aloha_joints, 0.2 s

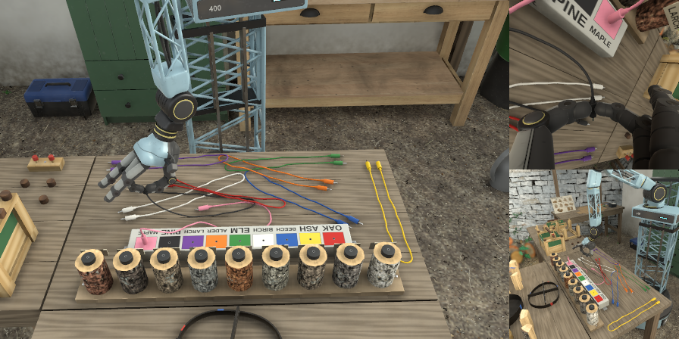R joints 31 58 2 123 44 -32 5, 521 -360 881, 15 -47 -87, 17 -86 49, 4, tips 0 -16 157, 30 101 174, 0 11 161, -30 101 174. Torso joints 718. Camera 1418 -291 1751, -70 19 -69, 28 96 -1
[0.538, 1.016, 0.040, 2.150, 0.765, -0.556, 0.082, 0.02, 0.000, -0.016, 0.157, 0.030, 0.101, 0.174, 0.000, 0.011, 0.161, -0.030, 0.101, 0.174, 0.718]

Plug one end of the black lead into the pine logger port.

[0.555, 1.067, 0.153, 2.172, 0.760, -0.859, 0.374, 0.00, 0.000, 0.003, 0.144, 0.030, 0.101, 0.174, 0.000, -0.021, 0.136, -0.030, 0.107, 0.170, 0.718]
